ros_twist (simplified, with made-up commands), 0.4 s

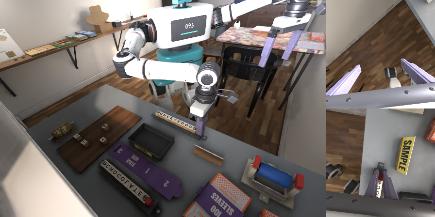R 549 -170 43, 0 0 -100, 51 -86 0, 14. L 481 230 227, 0 0 -100, 0 -100 0, 128. Camera 873 -435 526, -71 25 -66, 39 92 -8

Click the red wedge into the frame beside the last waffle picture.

right_twist: {linear: {x: 0.000, y: 0.000, z: 0.008}, angular: {x: 0.00, y: 0.00, z: 0.00}}
right_gripper: {position: 0.032}
left_twist: {linear: {x: 0.000, y: -0.001, z: 0.000}, angular: {x: 0.00, y: 0.00, z: 0.00}}
left_gripper: {position: 0.128}
